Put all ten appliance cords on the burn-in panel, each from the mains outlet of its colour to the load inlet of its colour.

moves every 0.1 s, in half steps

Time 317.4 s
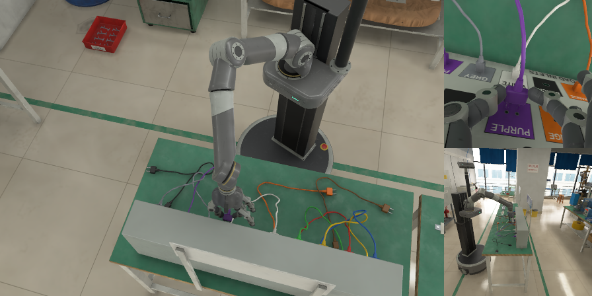C561 R488873383499599483600500492031t500471676i530593677m500525678r470593677e492762485

R495500481
R495498481i500501499r500501500
R494498482
R494500482t500519493m500470487r500501500
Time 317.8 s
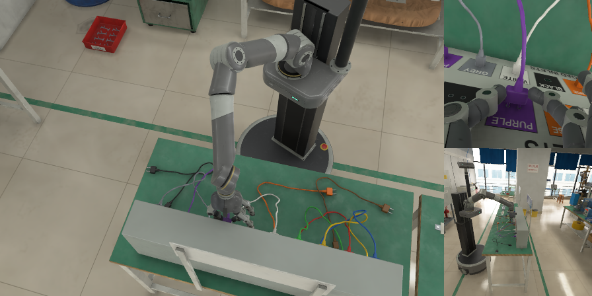C561 R487873380499599483600500492031t500471676i530594677m500525678r470594677e493764482

R493500480497500501500t500523491m500465484
R492500477t500527489i500501500m500460480
R492500477t500530487m500455476
R490500472t500533485m500451472
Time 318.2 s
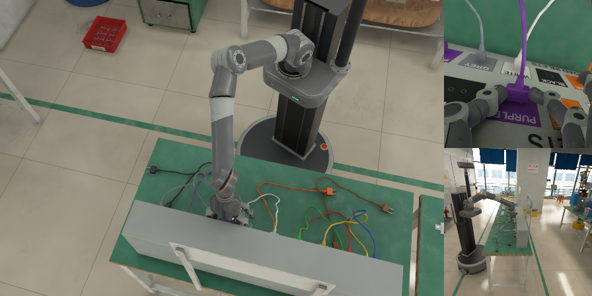C561 R486873376499598483600500492029t500472675i530595676m500525678r470595676e493766479

R492502473t500536483m500447467
Rm500447468
hold
R495500481
hold
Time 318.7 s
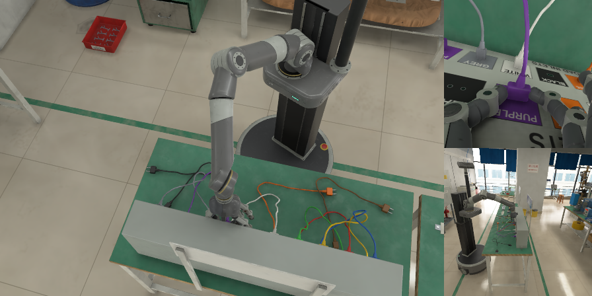C561 R486873376499598483600500494029t500473675i530595676m500525678r470595676e493768478

hold
R498500490
R501500498t500529488m500455477
R500500500502504501500t500511497m500481494
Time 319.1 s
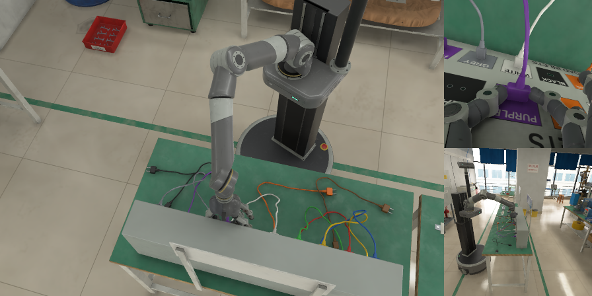C561 R486873376499598482600500494030t500473675i530595676m500525678r470595676e493767479

R500500500t500499500m500501500r500501500
Rt500498500m500502500r500501500
Rr500500499
Rr500499500
R501500498500504500500
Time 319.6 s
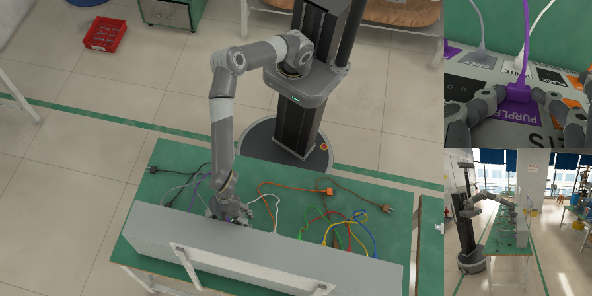C561 R486873376499598483600500494035t500470675i530595676m500528678r470596676e493767479

R502502505493506501500
R505504515484508502500t500500499
R506504522481508503500e485472546
R508504523481508503500m500499499
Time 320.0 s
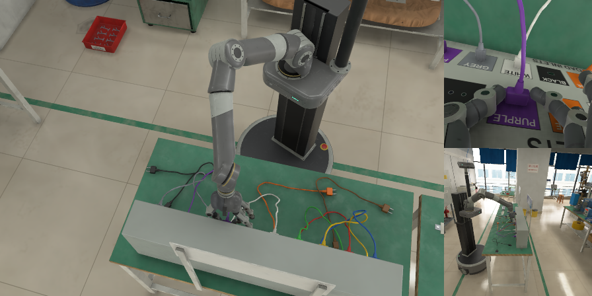C561 R487873379496596473599501490035t500470674i530595676m500528678r470595676e491763485

R508504523481506503500
R508506523484504502500
R506502516489504500500i500502499m500501500r500502499
Rt500500501i500515492m500502501r500515492
